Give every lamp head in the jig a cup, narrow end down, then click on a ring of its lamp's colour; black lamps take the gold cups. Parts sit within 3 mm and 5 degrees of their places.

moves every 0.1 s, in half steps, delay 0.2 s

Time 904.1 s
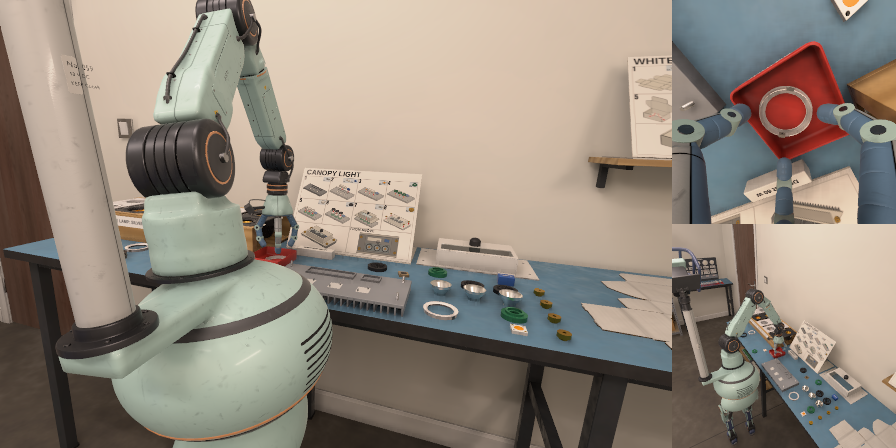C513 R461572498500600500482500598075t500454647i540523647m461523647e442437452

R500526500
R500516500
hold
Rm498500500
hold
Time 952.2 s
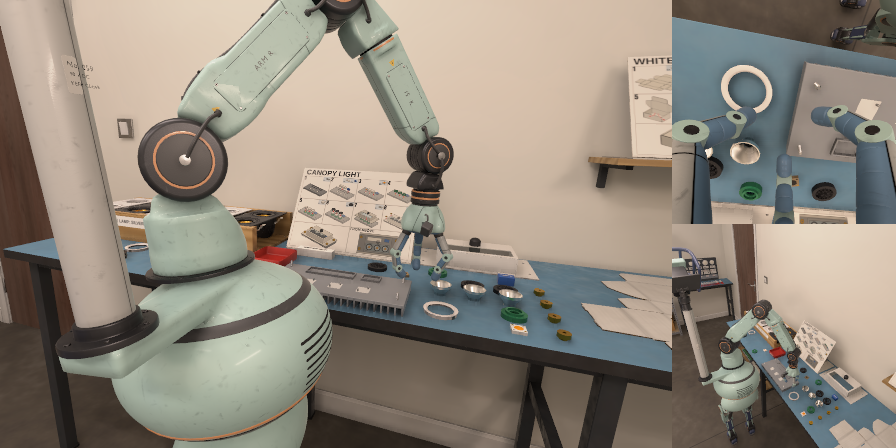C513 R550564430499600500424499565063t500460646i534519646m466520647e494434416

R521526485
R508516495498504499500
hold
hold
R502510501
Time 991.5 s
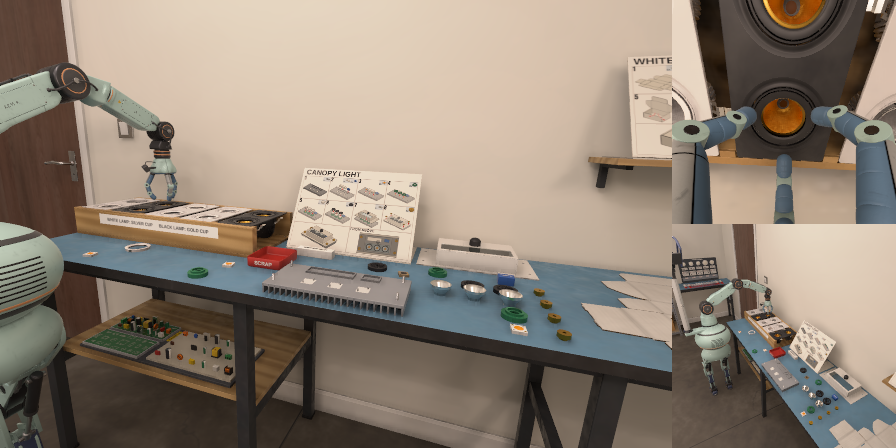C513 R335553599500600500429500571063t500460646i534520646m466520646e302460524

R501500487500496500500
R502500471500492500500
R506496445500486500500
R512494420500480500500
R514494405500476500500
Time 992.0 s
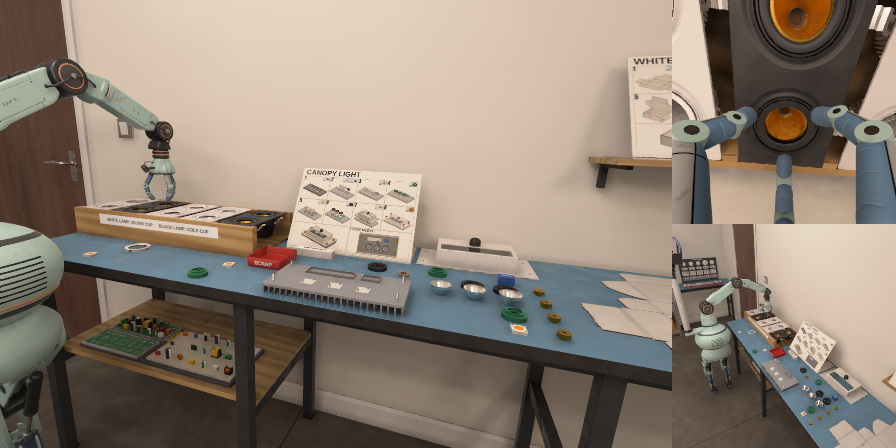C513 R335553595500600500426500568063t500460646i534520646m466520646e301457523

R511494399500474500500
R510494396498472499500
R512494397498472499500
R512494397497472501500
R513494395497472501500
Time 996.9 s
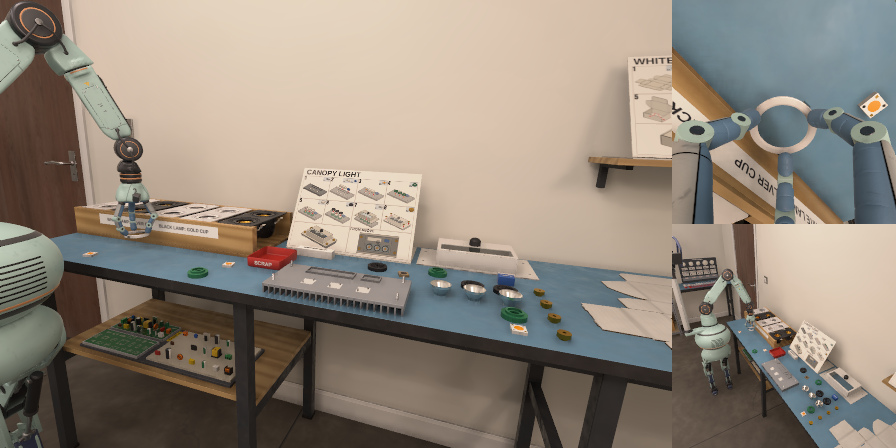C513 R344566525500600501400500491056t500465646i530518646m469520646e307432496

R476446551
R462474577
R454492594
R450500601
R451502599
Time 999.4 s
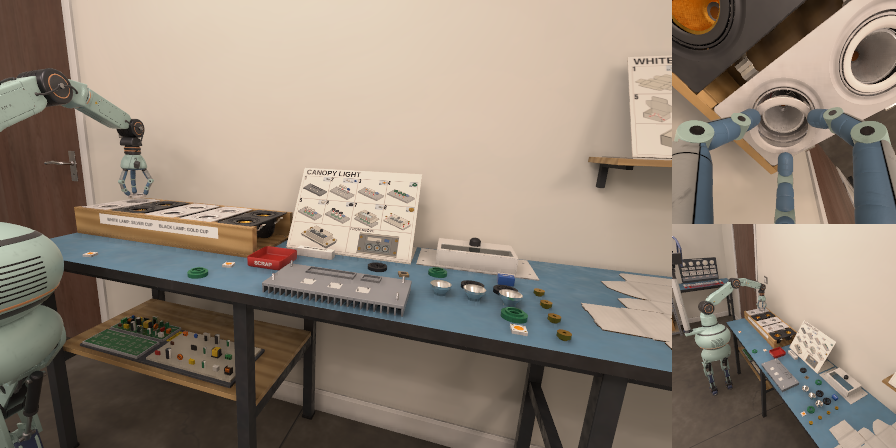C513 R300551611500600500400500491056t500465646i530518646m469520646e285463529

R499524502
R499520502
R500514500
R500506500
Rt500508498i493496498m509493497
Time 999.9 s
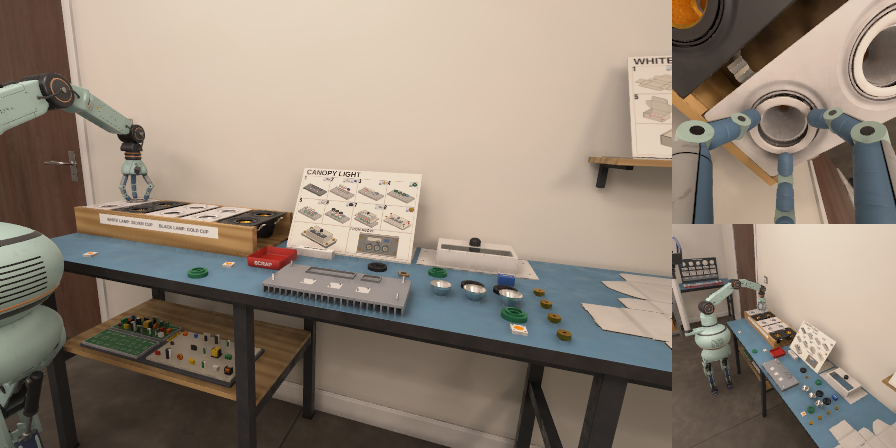C513 R300556612500600500400500491055t500465646i530518646m469520646e285466530

hold
hold
Rt500505499i501501500m506496498
Rt500504499i503502501m505497499
R499498497t500501500i505503502m502498500
R499496497t500496500i509505502m497501500
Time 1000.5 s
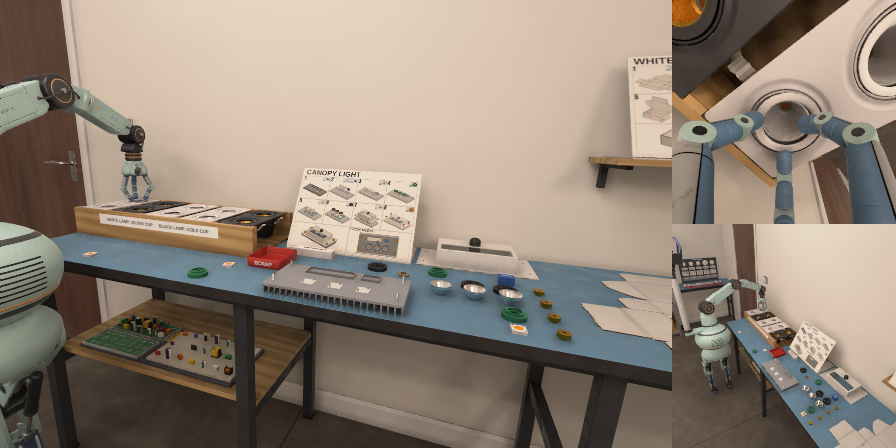C513 R300557612500600501400500491043t500468646i521512643m472517646e285466530

R499490497t500493501i511506502m494503501
R500486500t500493501
R502488501
R502492501
R500494500
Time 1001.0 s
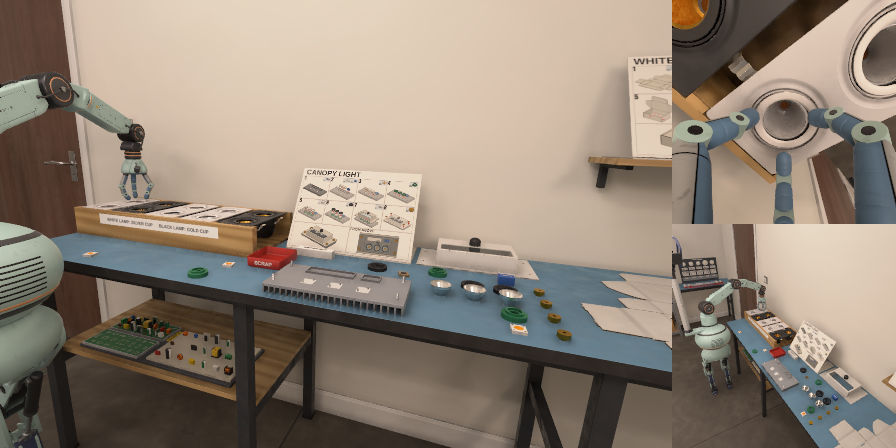C513 R300555612500600501400500491059t500462647i532518646m467519647e285465530

hold
R500500500
hold
hold
R500506500
R498512499498500499500
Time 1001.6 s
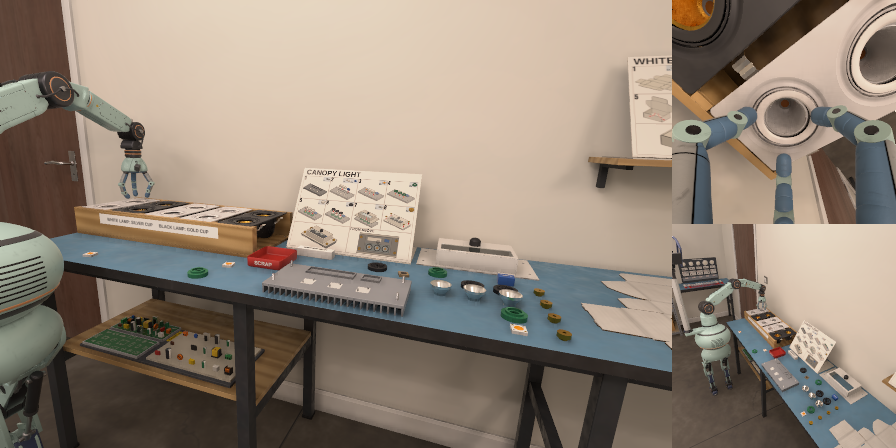C513 R300554612500600500400500491062t500461647i534519646m466519647e285465530

R497516498
R497518498
R498516499
R500510500
Rm499501500
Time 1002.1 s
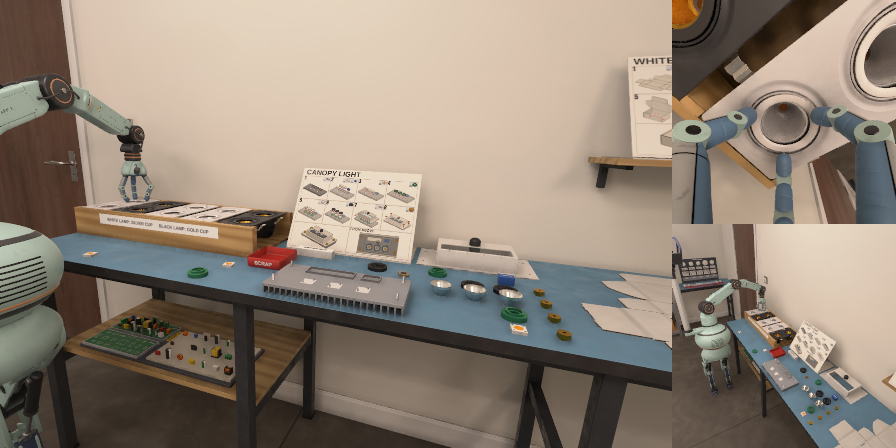C513 R300557612500600500400500491062t500461647i534519646m466519647e284466531

hold
Rt500505500i496498500m504498500
hold
Rt500505500i496498500m504498500
Rt500501500i499500500m501500500
Rt500504499i495497499m505497499
Rt500508498i491495498m510495498
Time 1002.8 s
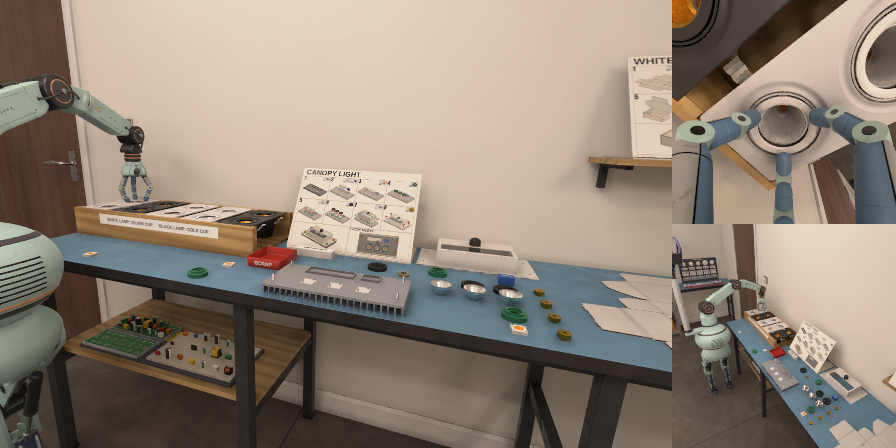C513 R300557612500600500400500491056t500465647i532519647m469518646e284466531

Rt500510497i488493496m512493496
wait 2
R500508500
R500512500
R500518500
R500524500
R500532500
R500538500
R500540500
R500542500
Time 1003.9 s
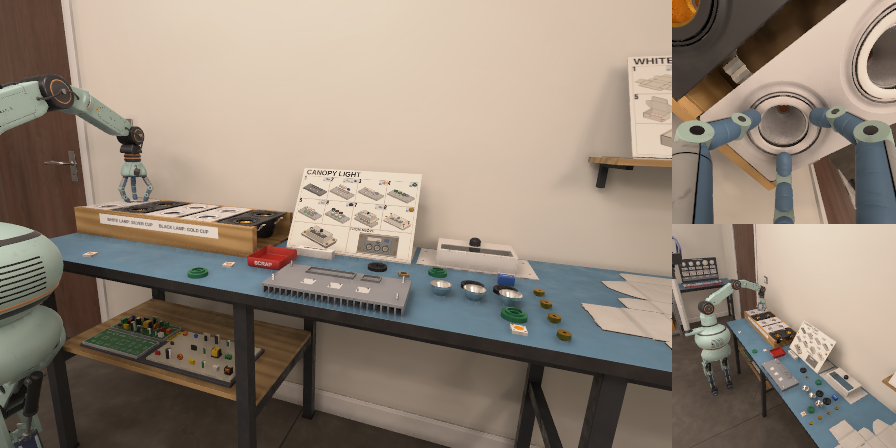C513 R300558612500600501400501491056t500465646i533519646m469518646e284467531

hold
hold
R500536500
R500530500
R501518498
R501508498
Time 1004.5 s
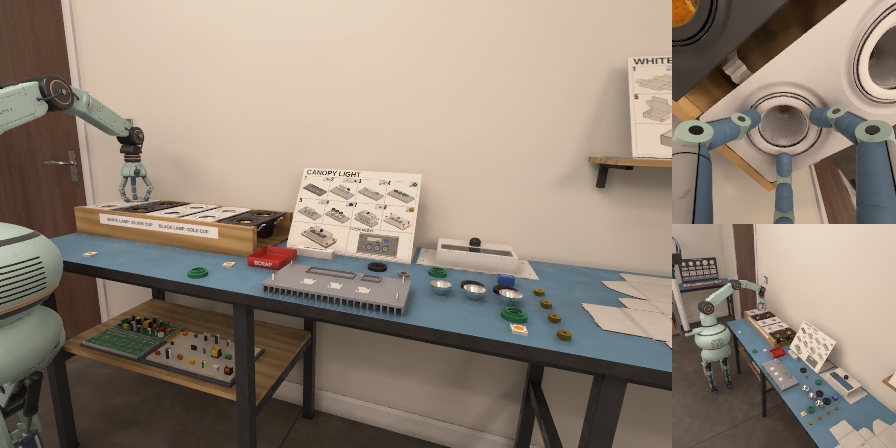C513 R300558612501600501400501491056t500465646i533519645m469518645e284467531

R500502500
R498498499
hold
R500498500
hold
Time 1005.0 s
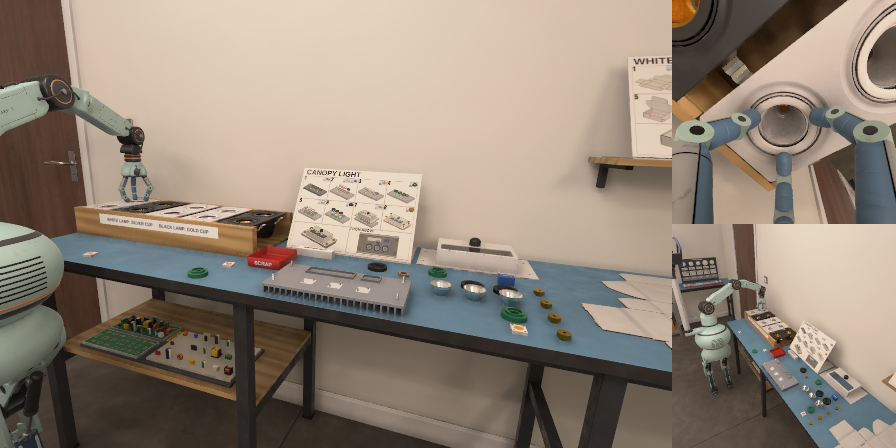C513 R300558612500600500400500491056t500465646i532519646m469518646e284467531

hold
Rt500508498i489494497m510494497
Rt500503499i494497499m505497499
R500500500t500497500i499500500m499501500
Rt500495500i502501500m497502500
Rm496502501
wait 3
R500498500
R500490500t500498501m497501500
R500482500
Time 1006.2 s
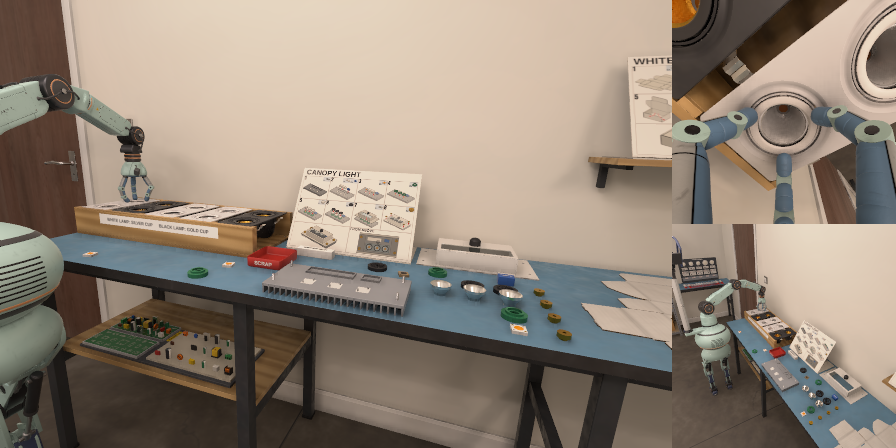C513 R300558612500600500400500491061t500461646i534520646m467519646e284466531

R500476500m499500500
R500480500t500501500m501500500
hold
hold
hold
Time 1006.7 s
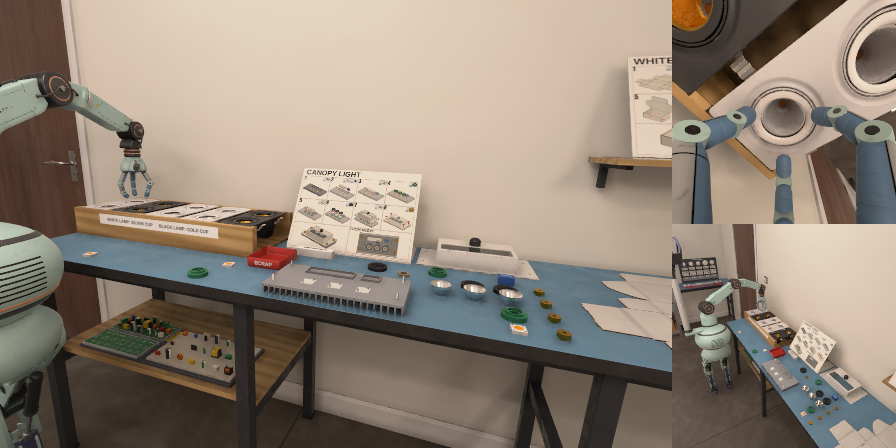C513 R300553612500600500400500491064t500460647i534520646m465520647e284465530

R500500500
R501498498
R499486497
R499468494t500494500i505503500m495503500
R493444481t500482500i515509500m485509500
R488424467t500478500i519511500m481511500
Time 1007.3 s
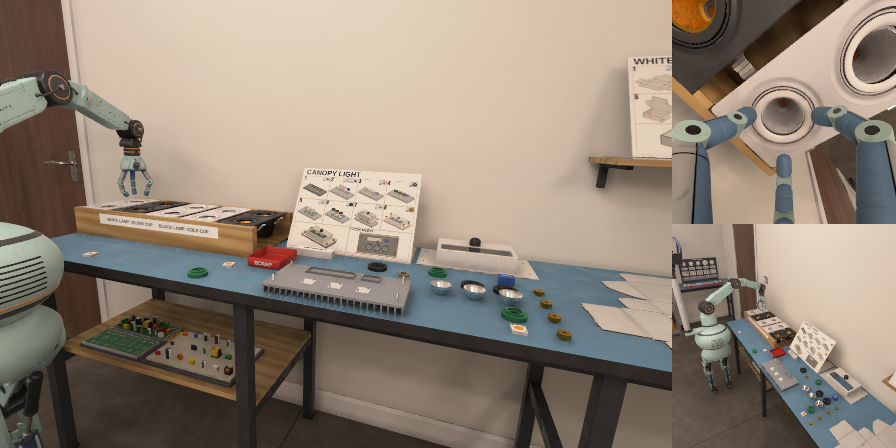C513 R300551611500600500400500491063t500460647i534520646m466520647e284464529

R480416448
R480420438
R481432443i503502500
R484448457
R490474478
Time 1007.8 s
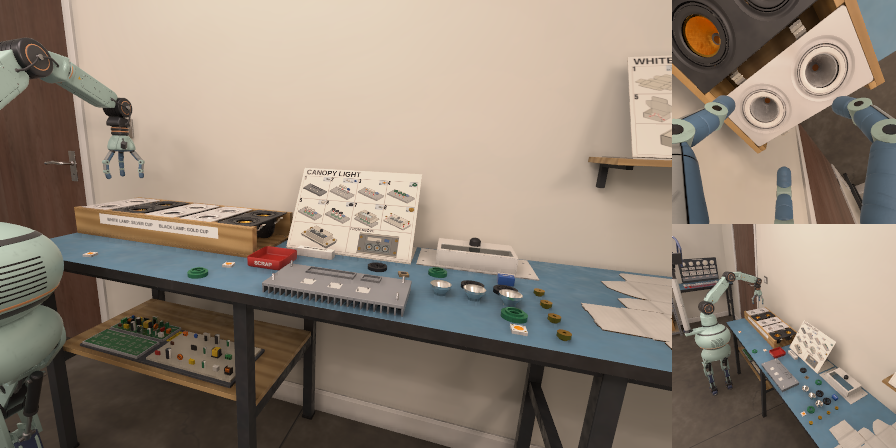C513 R296531599500600501400500491108t500438647i553531646m447531647e280446518

R497492493
hold
hold
hold
hold
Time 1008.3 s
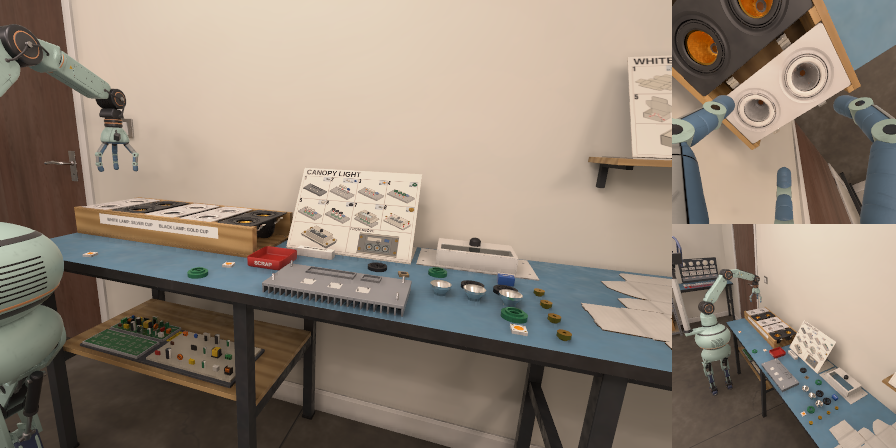C513 R294525595500600500400500491109t500437647i554531647m446531647e278439512

hold
hold
hold
hold
hold
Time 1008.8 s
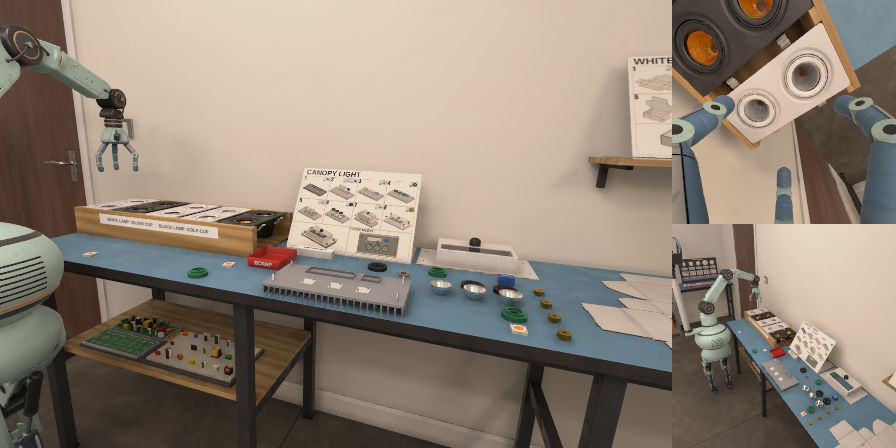C513 R294525595500600500400500491109t500437647i554531647m446531647e278439512

hold
hold
hold
hold
hold
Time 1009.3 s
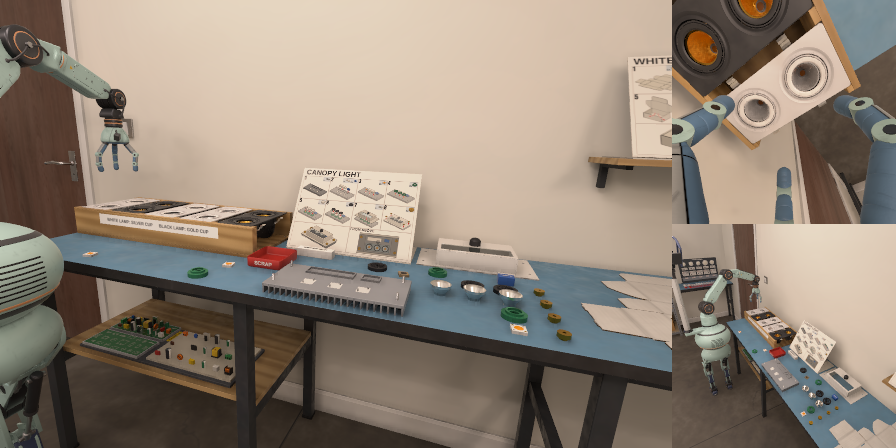C513 R294525595500600500400500491109t500437647i554531647m446531647e278439512

done
